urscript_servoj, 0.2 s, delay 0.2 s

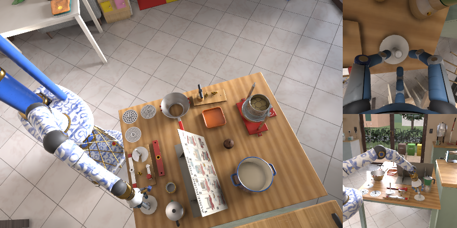R joints 6 61 4 70 -8 29 64, 730 -43 78, 36 -3 -93, 43 -88 19, 45, tips 0 -31 147, 26 15 147, -26 16 147. Torso joints 562. Base. Camera 975 83 1264, -32 29 -90, 81 58 -11
servoj([0.1061, 1.0624, 0.0775, 1.2151, -0.1374, 0.5023, 1.1165])
rq_move(173)
set_thumb([0.000, -0.031, 0.147])
set_index([0.026, 0.015, 0.147])
set_middle([-0.026, 0.016, 0.147])
set_torso([0.562])
set_base([0.000, 0.000, 0.0000])

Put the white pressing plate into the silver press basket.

servoj([0.1081, 1.0737, 0.0785, 1.2110, -0.1373, 0.4915, 1.1117])
set_index([0.027, 0.016, 0.147])
set_middle([-0.027, 0.016, 0.147])
set_base([0.000, 0.000, 0.0003])
